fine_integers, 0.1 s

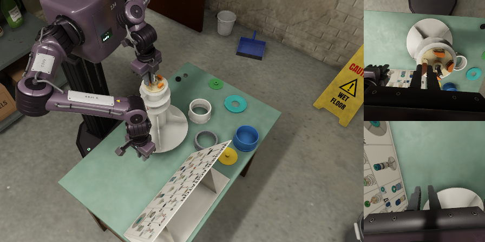R 468 -318 872, 0 0 -100, -99 17 0, 15. L 386 -121 1070, 0 0 -100, 17 98 0, 10. Base. Camera 856 -755 1915, -26 52 -82, 88 48 2
46790,-31831,87233,20246,-24007,11,1514,38554,-12055,106980,2727,31287,34,1010,0,0,0

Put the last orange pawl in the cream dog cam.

46787,-31838,87233,20246,-24006,13,1514,38604,-11985,106570,2659,31297,44,729,-18,-14,3
